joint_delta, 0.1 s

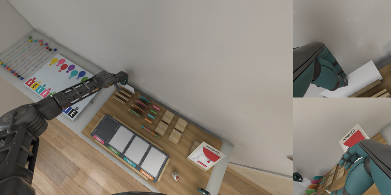R joints -47 53 -68 86 -123 -97 -129, -28 -256 147, 65 75 -13, 76 -66 0, 58, tips 15 10 124, 24 83 126, 6 83 125, -10 40 66. L joints 54 40 -82 79 53 -34 19, 605 173 124, 0 0 -100, -86 50 0, 0, tips 15 -43 124, 16 -55 125, 6 -44 70, -10 -40 61. Torso joints 674. Base. Head 3 69. Camera 216 3 872, 36 2 -93, 4 -100 0

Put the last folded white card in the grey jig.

Rt500500500i500500500m500500500r500500500 L503507502513500492503501t501494498i501506498m500500498r500500498 B500500500 E499500
